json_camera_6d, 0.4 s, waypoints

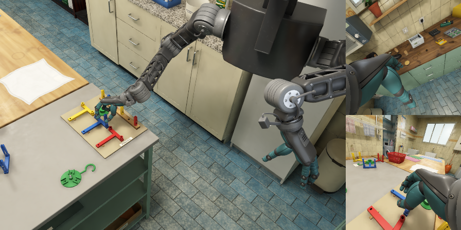R -319 15 1419, -42 82 38, -87 -49 8, 28, tips 15 26 124, 24 68 125, 7 69 125, -10 40 64. L 302 151 839, -18 69 70, -77 -54 34, 96, tips 15 12 123, 21 -106 124, 4 -106 125, -13 -107 122. Base. Camera 1149, 8 -69 -72
{"right": {"position": [-0.319, 0.015, 1.419], "rotation": [-0.256, 0.296, -0.920, -0.869, -0.487, 0.085], "gripper": 0.028, "thumb": [0.015, 0.026, 0.124], "index": [0.024, 0.068, 0.125], "middle": [0.007, 0.069, 0.125], "ring": [-0.010, 0.040, 0.064]}, "left": {"position": [0.302, 0.151, 0.839], "rotation": [-0.616, 0.476, -0.628, -0.767, -0.542, 0.342], "gripper": 0.096, "thumb": [0.015, 0.012, 0.123], "index": [0.021, -0.106, 0.124], "middle": [0.004, -0.106, 0.125], "ring": [-0.013, -0.107, 0.122]}, "base": [0.000, 0.000, 0.000]}

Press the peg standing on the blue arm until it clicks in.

{"right": {"position": [-0.321, 0.028, 1.405], "rotation": [-0.160, 0.119, -0.980, -0.867, -0.492, 0.082], "gripper": 0.027, "thumb": [0.015, 0.026, 0.125], "index": [0.024, 0.068, 0.125], "middle": [0.007, 0.068, 0.126], "ring": [-0.010, 0.040, 0.065]}, "left": {"position": [0.302, 0.152, 0.840], "rotation": [-0.616, 0.476, -0.628, -0.768, -0.542, 0.342], "gripper": 0.096, "thumb": [0.015, 0.012, 0.123], "index": [0.021, -0.106, 0.124], "middle": [0.004, -0.106, 0.125], "ring": [-0.013, -0.107, 0.122]}, "base": [0.000, 0.000, 0.000]}
